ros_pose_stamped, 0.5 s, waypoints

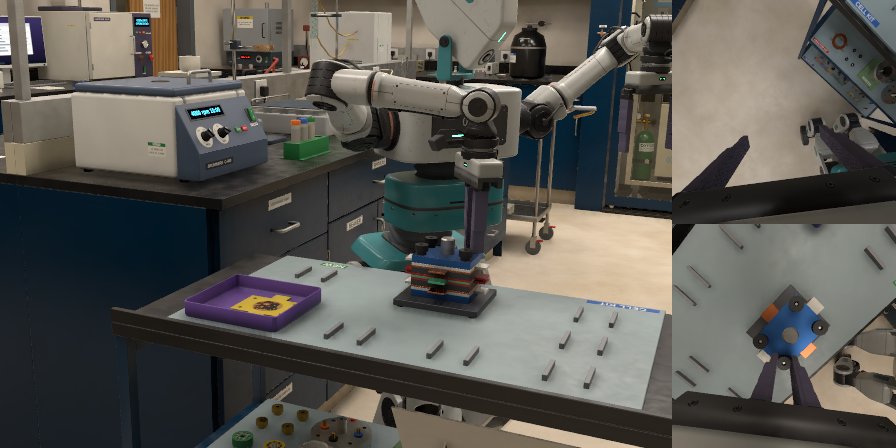R 505 -212 121, 0 0 -100, -97 23 0, 22. L 336 355 256, 0 0 -100, 0 -100 0, 128. Base. Camera 1742 -1033 521, -89 39 -24, 40 92 1
right_pose: {position: {x: 0.5054, y: -0.2123, z: 0.1213}, orientation: {x: 0.622, y: -0.783, z: 0.001, w: 0.000}}
right_gripper: {position: 0.0224}
left_pose: {position: {x: 0.3360, y: 0.3553, z: 0.2557}, orientation: {x: -1.000, y: 0.000, z: 0.000, w: 0.000}}
left_gripper: {position: 0.1280}
base: {forward: 0.0000, left: 0.0000, turn_left: 0.000}

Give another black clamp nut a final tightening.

right_pose: {position: {x: 0.5054, y: -0.2122, z: 0.1213}, orientation: {x: 0.616, y: -0.788, z: 0.001, w: 0.000}}
right_gripper: {position: 0.0372}
